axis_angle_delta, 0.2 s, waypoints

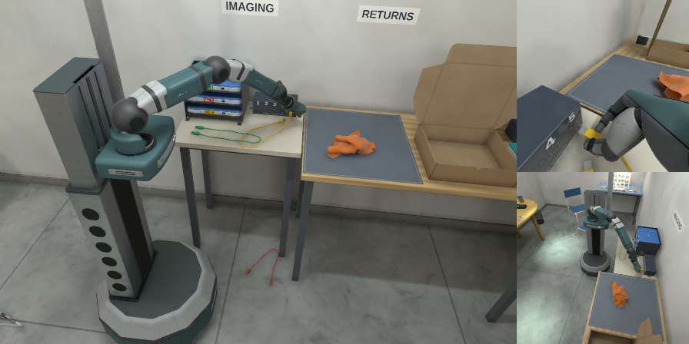R 594 582 839, -16 53 -84, 99 7 -15, 8, tips 20 18 123, 19 42 116, 6 40 64. Base. Camera 559 -955 1740, -7 77 -64, 99 10 2

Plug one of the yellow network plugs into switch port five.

position: -0.1 0.5 0.1; rotation: 0.85 -0.53 0.00 0.1; gripper: 0.0; thumb: 0.0 1.1 -0.2; index: 0.1 -0.6 -0.3; middle: 0.0 0.1 0.0
base: 0.0 0.0 0.0
